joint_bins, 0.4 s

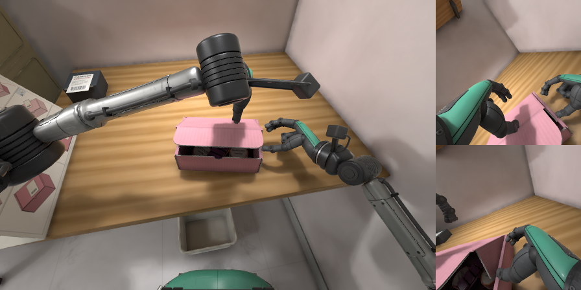R joints -6 34 -4 123 49 -35 50, 484 -144 92, 27 82 -51, 96 -28 7, 60, tips 15 9 125, 23 84 125, 6 84 125, -10 40 66, -21 39 59. L joints 75 22 -70 119 29 -95 69, 473 -49 210, 21 -4 -98, -96 18 -22, 48, tips 15 -15 124, 23 -79 126, 6 -78 125, -10 -40 66, -21 -39 60. Torso joints 250. Base. Head 0 44. Camera 132 0 496, 63 0 -78, 0 -100 0

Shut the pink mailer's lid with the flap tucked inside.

98 102 130 127 122 190 119 160 128 128 128 128 128 128 128 128 128 128 128 128 128 128 128 133 123 136 121 142 121 122 128 128 128 128 128 128 128 128 128 128 128 128 128 128 128 128 128 128 128 128 128 128
